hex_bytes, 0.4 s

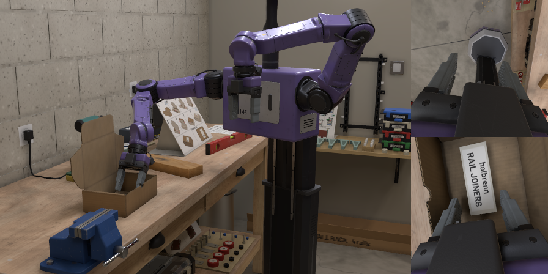R -269 561 1719, -19 83 -53, -94 0 33, 66. L 115 281 1552, 0 100 0, -74 0 68, 70. Base. Camera 1487, 0 22 98, 100 0 0

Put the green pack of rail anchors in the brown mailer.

8FF78648F7AC61094343B800800800800800800414800800800
